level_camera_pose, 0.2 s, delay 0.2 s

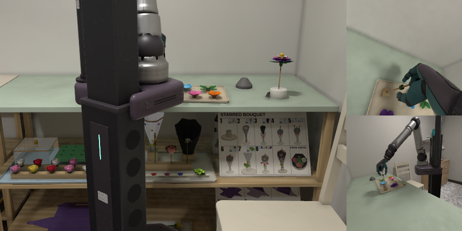R -91 298 1772, 0 100 0, 38 0 92, 18, tips 15 23 125, 15 69 126, 6 44 75, -10 40 66, -21 39 60. Base. Camera 1243, 0 31 95, 100 -1 0
R477575693500600500538500592018t500500500i500500500m500500500r500500500l500500500 B500500500

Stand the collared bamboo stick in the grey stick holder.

R477576693500600500538500592017t500504500i500498500
